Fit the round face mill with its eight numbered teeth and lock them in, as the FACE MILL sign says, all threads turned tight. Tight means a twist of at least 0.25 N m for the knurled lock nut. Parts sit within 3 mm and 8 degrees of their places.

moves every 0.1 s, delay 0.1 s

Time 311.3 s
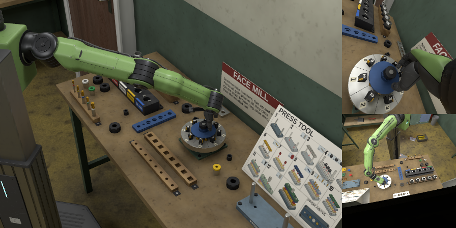C538 R544784599508600504503496600046t515515624i522576625m506575625r490540566e482701561

R481500504500495508500i501503501
R478500502500494509500i501503501
R477499505500494509500t509507500
R478499504500495508500t511511501
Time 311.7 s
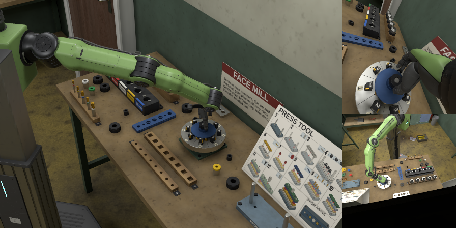C538 R537785600497600503496497600059t508505624i524579625m507579625r490540566e483699563

R489500484501496504500t508515500
R501501461501498500500t504512500
R510502464501502497500t499501500
R513500483500504495500t497496500
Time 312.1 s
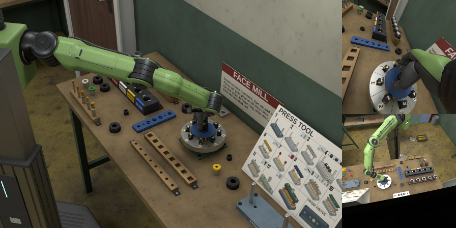C538 R533785594493600503491496600046t519518624i524579625m507579625r490540566e482701560

R516499496498506494500m499495500
R519500498498508494500t498497500m497489499
R521501494498509494500m497487499
R520501494499508494500i498493499m499487498
